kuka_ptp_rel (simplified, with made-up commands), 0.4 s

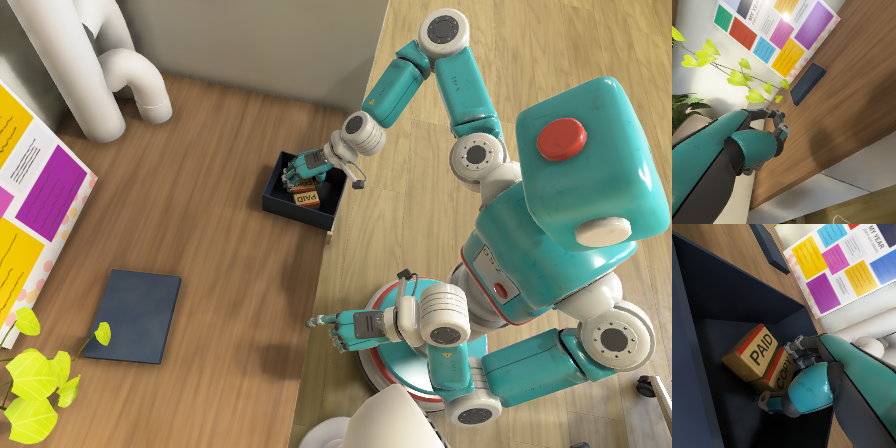R joints 67 116 -81 138 26 -34 79, 295 -322 19, 17 -4 -98, 96 -23 18, 41, tips 10 5 82, 14 55 83, 3 56 83, -9 51 80, -19 52 72. L joints 56 -2 -36 124 9 -104 22, 390 -36 106, 28 -13 -95, -86 41 -31, 0, tips 22 -52 62, 19 -73 80, 4 -26 42, -6 -25 39, -15 -25 36. Torso joints 101. Camera 537 60 725, -33 -35 -88, -87 48 13

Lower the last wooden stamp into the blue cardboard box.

R: PTP_REL {A1 -0.45, A2 0.43, A3 1.15, A4 0.13, A5 1.32, A6 0.10, A7 -0.70}
R: GRIP(26.8)
R: SET_thumb({thumb_x -1.2, thumb_y -11.8, thumb_z 1.8})
R: SET_index({index_x 0.6, index_y 7.8, index_z 1.0})
R: SET_middle({middle_x 0.1, middle_y 3.8, middle_z 1.0})
R: SET_ring({ring_x -0.8, ring_y 1.2, ring_z 1.1})
L: PTP_REL {A1 0.02, A2 -0.02, A3 -0.01, A4 -0.06, A5 -0.01, A6 0.02, A7 0.00}
